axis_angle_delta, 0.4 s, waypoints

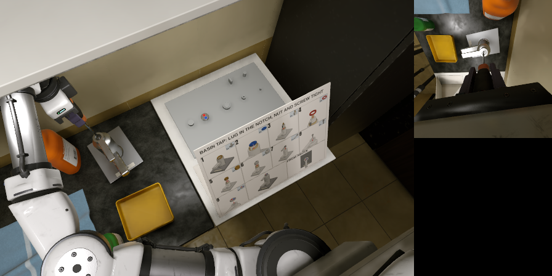R 760 255 297, -2 -3 -100, 98 19 -2, 31. Base. Camera 339 104 871, 34 -17 -92, -48 -88 -1

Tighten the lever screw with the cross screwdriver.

position: 0.2 0.1 -0.9; gripper: 2.2
base: 0.0 0.0 0.0
